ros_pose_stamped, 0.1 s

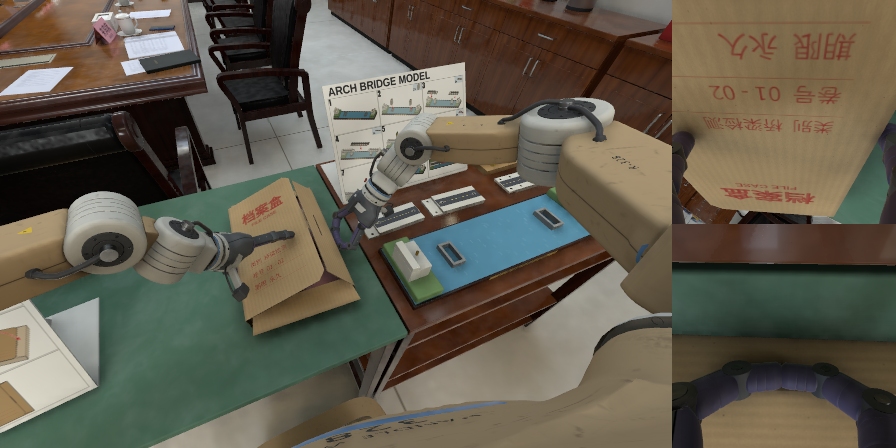R 473 -191 23, 3 57 -82, -100 5 0, 0, tips 0 -7 129, 0 3 129. L 474 -23 72, 40 -44 -80, 4 88 -47, 126, tips 0 74 146, 0 -73 147. Base. Head -23 49. Camera 95 -32 561, 61 -26 -75, -39 -92 0
right_pose: {position: {x: 0.4730, y: -0.1914, z: 0.0234}, orientation: {x: -0.656, y: 0.693, z: 0.207, w: 0.216}}
right_gripper: {position: 0.0000}
right_thumb: {thumb_x: 0.0000, thumb_y: -0.0070, thumb_z: 0.1288}
right_index: {index_x: 0.0000, index_y: 0.0030, index_z: 0.1295}
left_pose: {position: {x: 0.4742, y: -0.0225, z: 0.0717}, orientation: {x: -0.030, y: 0.949, z: -0.240, w: 0.204}}
left_gripper: {position: 0.1261}
left_thumb: {thumb_x: 0.0000, thumb_y: 0.0742, thumb_z: 0.1462}
left_index: {index_x: 0.0000, index_y: -0.0734, index_z: 0.1468}
base: {forward: 0.0000, left: 0.0000, turn_left: 0.000}
head: {pan: -0.401, tilt: 0.848}

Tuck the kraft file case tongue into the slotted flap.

right_pose: {position: {x: 0.4729, y: -0.1885, z: 0.0237}, orientation: {x: -0.657, y: 0.692, z: 0.207, w: 0.216}}
right_thumb: {thumb_x: 0.0000, thumb_y: 0.0087, thumb_z: 0.1170}
right_index: {index_x: 0.0000, index_y: -0.0210, index_z: 0.1096}
left_pose: {position: {x: 0.4744, y: -0.0254, z: 0.0722}, orientation: {x: -0.028, y: 0.949, z: -0.237, w: 0.205}}
left_gripper: {position: 0.1161}
left_thumb: {thumb_x: 0.0000, thumb_y: 0.0690, thumb_z: 0.1483}
left_index: {index_x: 0.0000, index_y: -0.0719, index_z: 0.1474}
